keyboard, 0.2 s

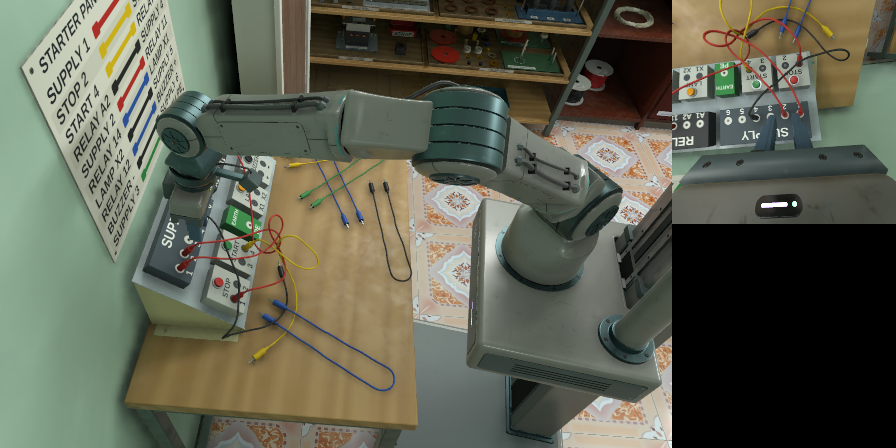R -192 677 543, -11 99 1, -8 1 -100, 21. Base. Camera 1692, 4 77 64, 100 -6 0

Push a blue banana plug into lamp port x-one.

> d32 r16 s8 i1 e5 j4
